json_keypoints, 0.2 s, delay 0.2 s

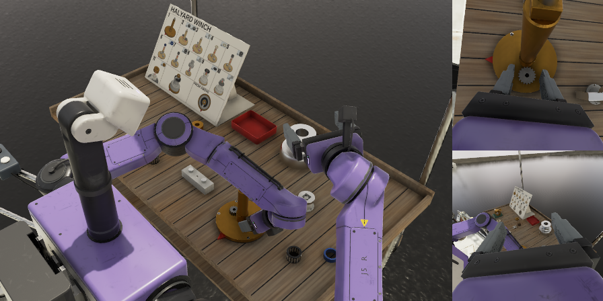R 439 -176 477, 49 85 -20, 87 -47 13, 94. L 454 -17 38, 7 62 -78, 99 -11 0, 53. Base. Camera -183 -618 1070, 50 56 -66, 75 -66 1
{"right": {"points": [379.9, -277.6, 501.1, 388.9, -148.8, 469.8, 488.3, -202.6, 484.6]}, "left": {"points": [445.4, -91.2, 132.0, 489.9, -20.6, 38.4, 417.4, -12.5, 38.4]}, "base": [0.0, 0.0, 0.000]}

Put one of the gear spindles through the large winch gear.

{"right": {"points": [379.4, -278.1, 501.2, 388.5, -149.3, 469.9, 487.9, -203.1, 484.7]}, "left": {"points": [443.7, -104.0, 218.3, 489.8, -34.2, 124.8, 417.6, -24.5, 124.8]}, "base": [-0.1, 0.0, 0.000]}
